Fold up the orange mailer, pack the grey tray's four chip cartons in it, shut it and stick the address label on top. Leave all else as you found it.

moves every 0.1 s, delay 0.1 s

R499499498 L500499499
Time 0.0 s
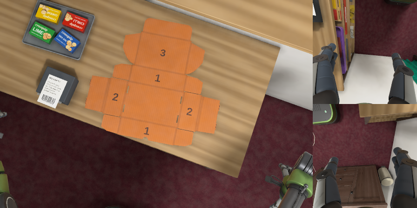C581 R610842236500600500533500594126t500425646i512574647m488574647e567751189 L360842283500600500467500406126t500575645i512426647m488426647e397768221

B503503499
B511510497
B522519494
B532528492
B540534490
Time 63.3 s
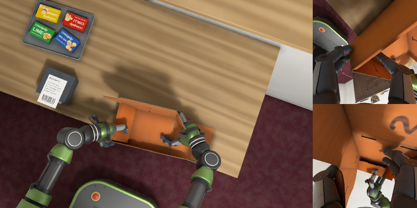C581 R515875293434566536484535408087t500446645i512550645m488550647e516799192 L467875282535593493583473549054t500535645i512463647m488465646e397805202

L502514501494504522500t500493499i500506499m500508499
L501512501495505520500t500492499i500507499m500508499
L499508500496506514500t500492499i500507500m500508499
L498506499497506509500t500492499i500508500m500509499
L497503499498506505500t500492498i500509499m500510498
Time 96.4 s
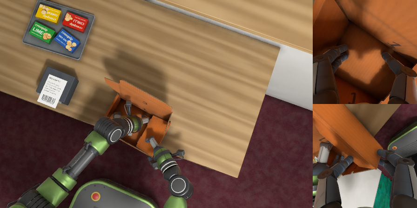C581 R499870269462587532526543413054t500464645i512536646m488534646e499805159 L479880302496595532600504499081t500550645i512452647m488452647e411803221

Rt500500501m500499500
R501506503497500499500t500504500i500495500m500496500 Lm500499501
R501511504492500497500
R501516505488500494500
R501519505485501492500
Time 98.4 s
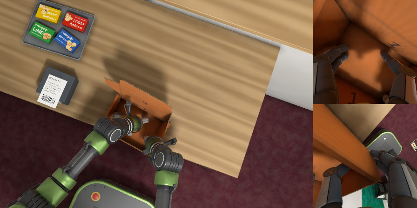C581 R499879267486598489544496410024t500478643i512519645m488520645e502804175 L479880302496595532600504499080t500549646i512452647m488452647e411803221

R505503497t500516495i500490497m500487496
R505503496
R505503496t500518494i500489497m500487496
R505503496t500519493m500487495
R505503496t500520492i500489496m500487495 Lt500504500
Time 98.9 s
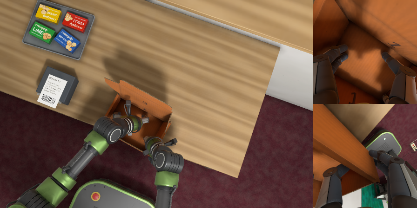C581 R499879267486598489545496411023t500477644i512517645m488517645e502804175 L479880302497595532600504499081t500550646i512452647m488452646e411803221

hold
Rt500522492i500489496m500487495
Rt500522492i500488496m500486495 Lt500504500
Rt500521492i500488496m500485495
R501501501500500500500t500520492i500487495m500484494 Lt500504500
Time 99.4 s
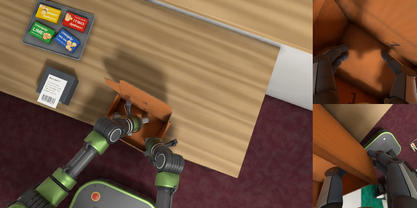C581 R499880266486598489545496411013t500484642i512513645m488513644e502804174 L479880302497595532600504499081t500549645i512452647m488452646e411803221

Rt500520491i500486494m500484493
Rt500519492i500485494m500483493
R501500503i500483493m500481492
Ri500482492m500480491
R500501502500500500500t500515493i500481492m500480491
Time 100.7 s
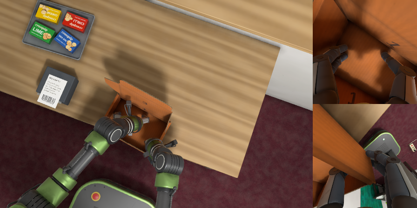C581 R499880265487598488545495411001t500492641i512510645m488510645e502804174 L480880302496595532600504499080t500549646i512452647m488451647e411803221

R502501503t500497500i500503500m500503500 Lm500500501
R501501503500499500500t500492501i500507500m500507500
R502500503500495500500t500488503i500509501m500509501
R503501504500486500500i500509501m500510501
R505501505500478500500t500494502i500505501m500508501
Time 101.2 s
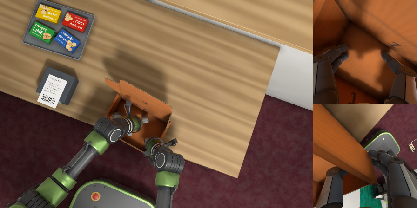C581 R499879266487598488547495412017t500483643i512518645m488518645e502804175 L479880302496595532600504499081t500550645i512452647m488452647e411803221

R505501507500473500500i500502501m500506501
R505500507500471500500t500499501m500500501
R504501507499471500500t500499501
R503501505499475500500t500503501i500495500m500493500
R501501504499484501500t500504500 Lt500505501
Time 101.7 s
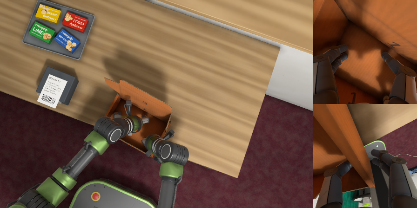C581 R501880268493598484575495435029t500477645i512523647m488524647e504802183 L479880302496595532600504499080t500549645i512452647m488452647e411803221

R499501502500492501500t500505500i500495500m500494500
R498501501t500502500i500498500m500498500 Lm500500501
Rt500507497i500494498m500495498
R498500500t500517493i500487495m500487495 Lt500505500
Rt500504500i500496500m500496500
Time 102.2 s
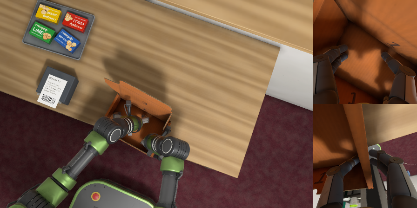C581 R501880268494598483584496446017t500483645i512517646m488517646e505802187 L479880302497595532600504499080t500549646i512452647m488452647e411803221

Rt500499503i500503501m500502501
Rt500502499i500495498m500494498
R499501501t500515492i500485494m500485494 Lm500501501
Rt500523485i500478490m500478490
Rt500519488
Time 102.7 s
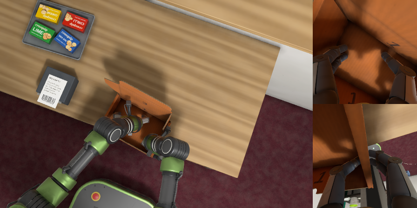C581 R501880268494598483584496446005t500492642i512513645m488515646e505802187 L479880302497595532600504499080t500549646i512452647m488451646e411803221

Rt500520489i500479491m500478490 Lt500506500
R500500501t500519489
Ri500479490 Lm500501501
R501501501
Lm500501501
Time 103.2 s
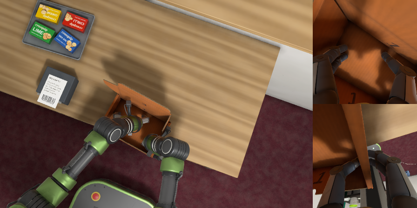C581 R501880268494598483584496446003t500492642i512512645m488513645e505802187 L479880302497595532600504499080t500549646i512452647m488452646e411803221

hold
hold
Lm500501502
hold
R500500500 Lt500505500
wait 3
Rt500511494i500489495m500488495 Lt500505500
R499500501t500501500i500499500m500499500
R498500501t500499500i500501500m500501500
R497501501t500498500i500503500m500503500
R497501501t500497500i500503500m500503500
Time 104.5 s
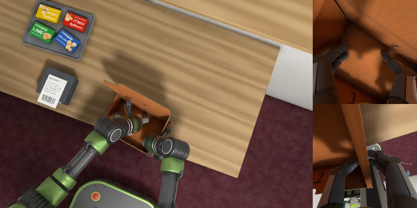C581 R501879268494598483584496446006t500490642i512513646m488515646e505802186 L479880302496595532600504499080t500549645i512452647m488452646e411803221

R497501501t500497500 Lt500505501
Ri500502500m500502500
Ri500501499m500501499
hold
hold
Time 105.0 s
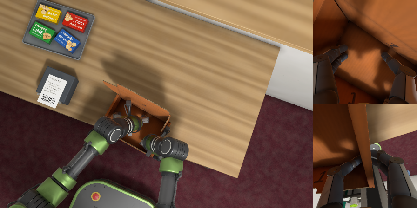C581 R500880268494598483584496446014t500487642i512517646m488519646e505802186 L479880302497595532600504499080t500549646i512452647m488452647e411803221

Rm500499500
Ri500499500 Lt500505500
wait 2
R499495500502508504500t500490502i500507501m500507501 Lm500502501
R498489498504517508500t500491502m500506501
R498485497505524511500t500483502i500514501m500514500
R498484497506525512500t500486501m500510500
R499485499506525510500t500490501
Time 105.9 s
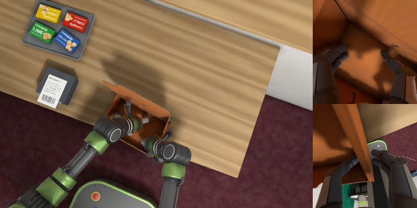C581 R499877267485598488575503434032t500477644i512525646m488526647e504803180 L479880302497595532600504499081t500549645i512452647m488452646e411803221

R499486501506525509500m500502500
R499486503506525508500t500490500i500510500m500509500
R500487503507525507500t500491500
R501488501510525507500
R503490499514525507500
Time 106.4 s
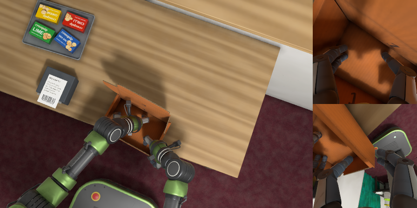C581 R499870268471595506545519413060t500461645i512538647m488538647e502805167 L479880302497595532600504499081t500549645i512452647m488452646e411803221

R504491498517525507500
R505492498517525507500 Lt500504500
R505492498515525509500
R505494498512525512500
R504495499507525517500
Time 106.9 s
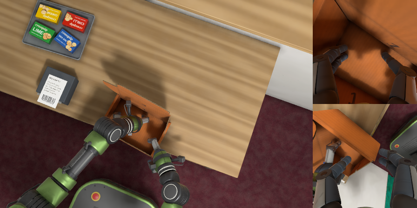C581 R500865267468587537509542410065t500458645i512541646m488541646e497804150 L479880302497595532600504499081t500549645i512452647m488452646e411803221

R502496499502523522500 Lm500502502
R501497500500522526500
R500497500499522527500
R501499501499521526500
R501501502499518523500 Lt500504501
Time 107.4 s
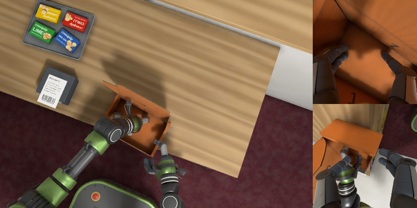C581 R501863267459573554464542416065t500458645i512541646m488541646e495803143 L479880302496595532600504499080t500549645i512452647m488452647e411803221

R503506507499512516500
R505511511
R505516511 Lt500504501
R504518508
R502518505
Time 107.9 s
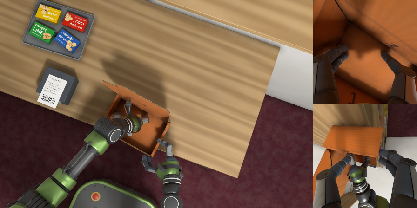C581 R502865269454564561443531424065t500458645i512541646m488541646e495803145 L479880302497595532600504499080t500549646i512452647m488452647e411803221

R502517503 Lt500504500m500502501
R501516502
Ri500497500
Rt500500501i500496500 Lt500502500m500500501
hold
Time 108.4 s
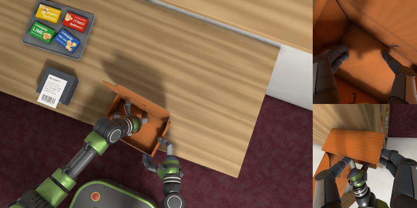C581 R502868270454563562443533425068t500457645i512543646m488541646e496803147 L479880302497594533600504499081t500551646i512452647m488453647e411803221

hold
R500500498i500495500 Lm500500501
R499487494497500501500t500503501i500498500m500497500 Lt500501500
R497470490497499501500t500513499i500491499m500491499 Lm500500501
R498458489498497501500t500525495i500483498m500482497
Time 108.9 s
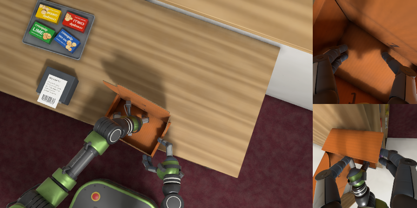C581 R502867269454564562443532424067t500457645i512541646m488541646e495803145 L479880302497595532600504499080t500549645i512452647m488452646e411803221

R509462488495489500500t500530491i500477496m500477495
R523474490492481500500t500491501i500504501m500506501
R525488494493483499500 Lt500503501
R517496499496489500500 Lm500502502
hold
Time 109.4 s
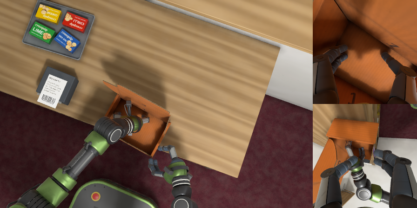C581 R506853264445568549456527414046t500469644i512533646m488532646e492803146 L479880302497595532600504499080t500549645i512452647m488451646e411803221

hold
hold
L500501501500500500500
Lt500504501
Lt500503500m500502501
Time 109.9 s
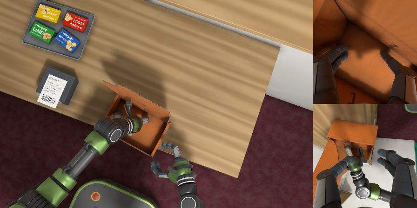C581 R508853263443568546460526412060t500461645i512538646m488538646e493803148 L479879302497595532600504499080t500549646i512452647m488452647e411803221

hold
hold
R515497497498495499500 L496509496
R530495497497491498500 L494514494501500500500t500499500
R539495506497491498500 L494516494t500497500m500502500
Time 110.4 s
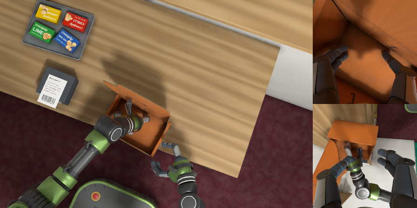C581 R509853264443569545461525412060t500461645i512538646m488538646e493803149 L480879303496595532600504499083t500552646i512452647m488452647e411803221

R534499517 Lm500502500
R514501529499498500500 Lt500495500
R493501534
R473500528 Lt500495500
R462500520 Lt500494501
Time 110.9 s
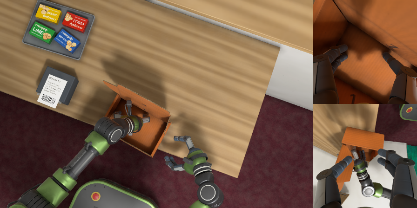C581 R519852271440570539468523408060t500461645i512538646m488538646e500805162 L480880303497594534600504498083t500552645i512452647m488451646e411803220

R460498520
R464498525 Lt500493501m500504502
R474498533
R484499537 L494514494498499501500t500492501
R493500537t500500501
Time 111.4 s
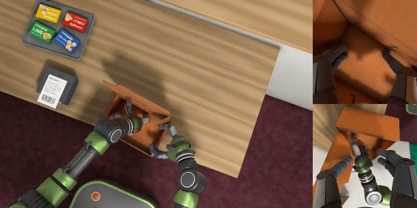C581 R505852281441570539468523408060t500461645i512538646m488538646e501805164 L480880302497594534600504498083t500552645i512452647m488451646e411803220

R499501533t500499501 Lt500491501m500504502
R501501522 Lm500505502
R500501508 L494513494t500491501
R491499486t500498500 L494506494499498501500t500490501
R483496466t500494500i500504500m500504500 L495498494500499500500
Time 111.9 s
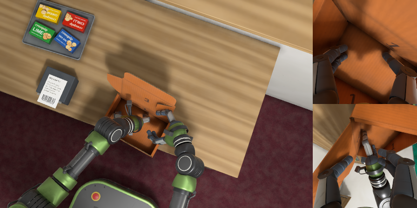C581 R503852293440570539468524408059t500462646i512538646m488538646e504804174 L480880302497594534600504499083t500551645i512452647m488451646e411803220

R480492453501497497500t500484499i500512500m500512500 L496495498506506496500t500491501m500505502
R484489450503493494500t500473498i500520500m500520500 L499494503513515492500
R497491458508485487500t500472497i500518500m500518500 L501495508519522489500t500502500
R510496468512478480500t500487499 L502496510520524488500t500506499m500499499
R519500477515472475500t500500501 L500498515518522490500t500507499m500497498
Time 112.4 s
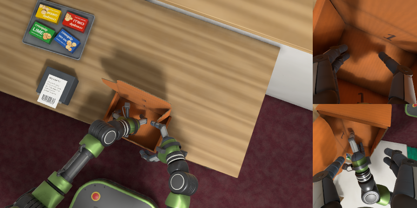C581 R498850276443573537476528407101t500437644i512556647m488555647e499805157 L479878303508590543599498486071t500542646i512452647m488456649e407804216

R523503481516470473500t500506502 L499498520514517492500m500496499
R523503481517469473500t500505501 L495499526509510496500m500497499
R523502480517469473500 L490499530505504498500
R523502479517470473500 L486499533503500500500
R523502479517470473500 L483500534502499501500
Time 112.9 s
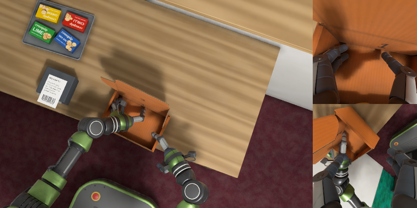C581 R507850267458584534529548417104t500438645i512560647m488560647e497805156 L479877312527579555593493464080t500549645i512452647m488452647e406804218

R523503479516470472500 L483500535502498502500
R522503480515471474500 L483500536
R515502486511479481500 L483500536502498502500
L482500536
R502500497 L482500535502498501500
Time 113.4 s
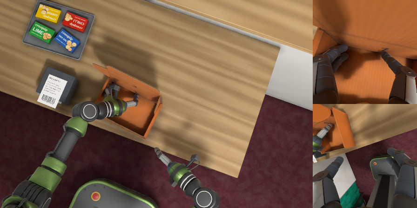C581 R517852259476588540575543451104t500439645i512560647m488560647e496804156 L472878328525578557594496465080t500549645i512452647m488452647e409802229

L482500535501498501500
L482500535501498502500
L483500535502498502500
L483500535
L483498530
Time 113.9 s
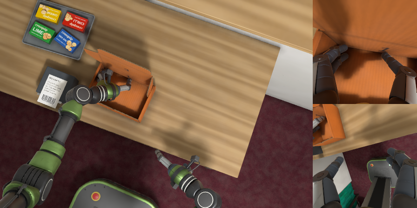C581 R518852259477588541578542454104t500439645i512560647m488560647e496804156 L465878343522577560595498468080t500549645i512452647m488452647e411797242

L485489506498502498500
L488477478495506495500
L487460460495506495500
L484447459497503497500t500495500i500504500m500504500
L479447463497496499500i500505500m500505500
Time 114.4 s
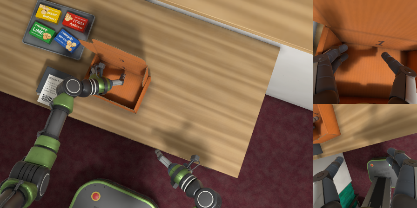C581 R517852259477588541578542454104t500439645i512560647m488560647e496804156 L459872344527578556593494464080t500549645i512452647m488452647e408798240

L473458467495488499500t500494500i500505500m500505500
L467475470493480499500t500499500i500501500m500501500
L461488473491473498500t500491500i500506500m500506500
L458495474490469497500t500499500i500503500m500502500
L457498474489467497500t500492500i500506500m500506500
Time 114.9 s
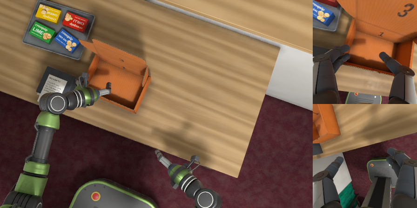C581 R518852259477588541578542454104t500439645i512560647m488560647e496804156 L447857330518582554598490482068t500542645i512457647m488457647e402804219

L457499474489467497500t500502500i500499500m500499500
L457499474489467498500i500499500m500499500
L457499475489468498500t500504500
L456499475489468498500
L456499475489467498500
